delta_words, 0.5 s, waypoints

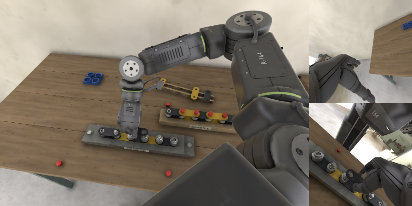R -58 437 234, 1 100 0, -14 0 -99, 14, tips 13 21 104, 13 57 105, 5 38 53, -8 35 47, -18 35 43. L -565 219 61, 0 100 0, 54 0 -84, 81, tips 13 10 103, 18 -89 104, 3 -90 105, -11 -90 102, -24 -88 86. Base. Head -33 51. Camera 520, 0 78 62, 100 0 0

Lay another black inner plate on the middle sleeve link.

R left 1 down 5 near 2 tipaway 0 close 14t501509498i501491498m500500500r500499501l500500500 L right 1 up 1 tipaway 0 B500500500 E503500
